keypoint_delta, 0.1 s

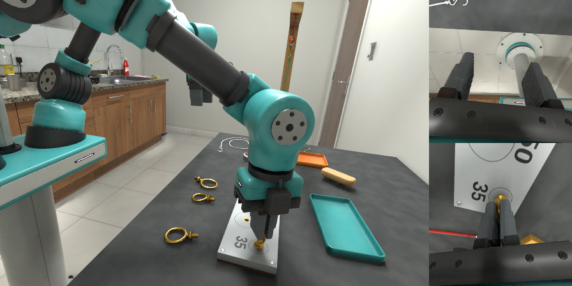R 98 267 348, 0 100 0, 98 0 22, 5. L -33 131 799, 7 100 -3, -40 0 -92, 65. Camera 331, 2 33 95, 100 -6 0

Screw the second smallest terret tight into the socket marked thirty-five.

R500500499505500512495500491 L500500500
